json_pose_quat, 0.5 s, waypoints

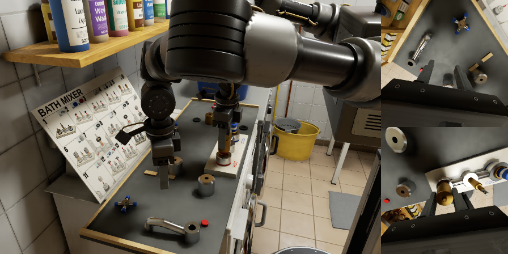R 409 86 960, 0 -1 -100, -7 -100 1, 37. L 516 314 969, 0 0 -100, 49 -87 0, 50. Base. Camera 274 831 1407, 27 -84 -47, -95 -31 -1
{"right": {"position": [0.409, 0.086, 0.960], "rotation": [0.003, 0.999, -0.035, 0.001], "gripper": 0.037}, "left": {"position": [0.516, 0.314, 0.969], "rotation": [0.000, 0.967, 0.256, 0.000], "gripper": 0.050}, "base": [0.000, 0.000, 0.000]}

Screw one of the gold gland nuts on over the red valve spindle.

{"right": {"position": [0.409, 0.086, 0.948], "gripper": 0.029}, "left": {"position": [0.517, 0.314, 0.970], "rotation": [-0.002, 0.966, 0.258, 0.002]}, "base": [0.001, 0.000, 0.000]}
